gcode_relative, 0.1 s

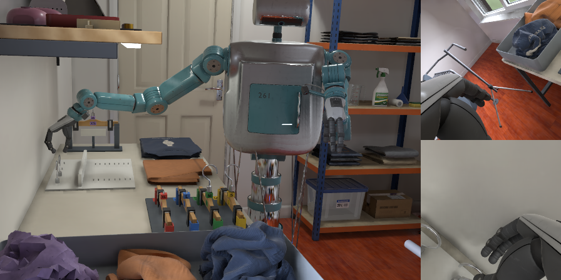R 157 -825 115, 0 0 -100, 22 -98 0, 25, tips 15 26 124, 24 67 126, 7 67 125. L 545 118 266, 0 0 -100, -100 0 0, 96, tips 15 12 123, 21 -106 124, 4 -106 125. Base. Camera 1883 -226 548, -98 -1 -21, -2 100 4

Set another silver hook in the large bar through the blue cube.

T1 G91 G1 X0.0 Y-0.1 Z-14.9 A0.0 B0.0 C-1.0 S25.2
